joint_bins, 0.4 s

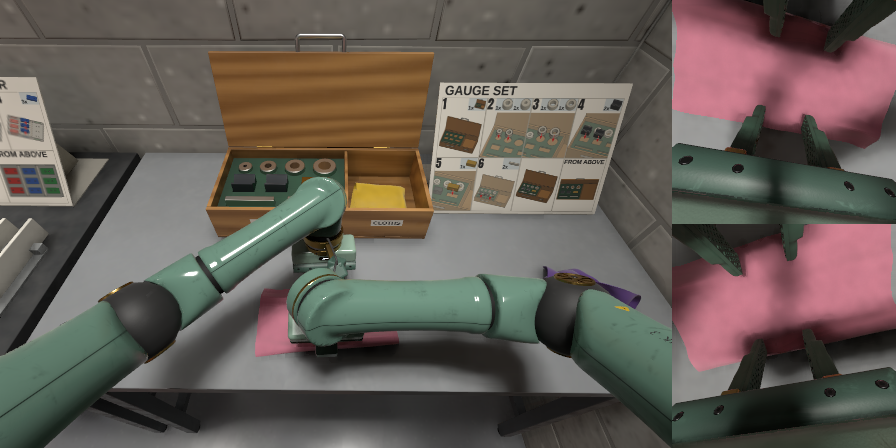R joints 54 11 -89 104 74 -112 125, 343 15 33, 20 1 -98, 4 -100 0, 44. L joints 49 3 -57 69 92 -127 -80, 436 20 34, -21 -1 -98, -6 100 0, 44. Torso joints 390. Base. Head 0 50. Camera 126 0 603, 64 0 -77, 0 -100 0

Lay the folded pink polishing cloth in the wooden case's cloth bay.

122 128 126 119 116 140 118 102 124 125 128 117 114 142 113 102 128 128 128 128 128 128
